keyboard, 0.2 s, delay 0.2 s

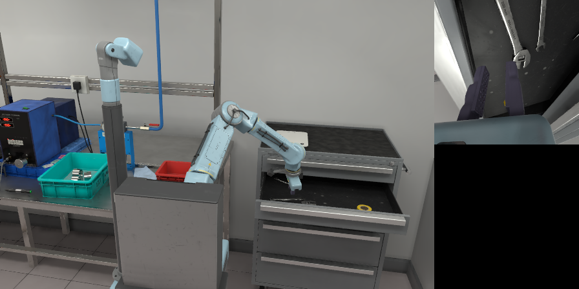R 331 767 1503, 7 95 30, -10 -30 95, 23. Base. Camera 899, 0 35 94, 100 -1 0

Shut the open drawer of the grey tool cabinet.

> a5 f1 s46 i6 l1
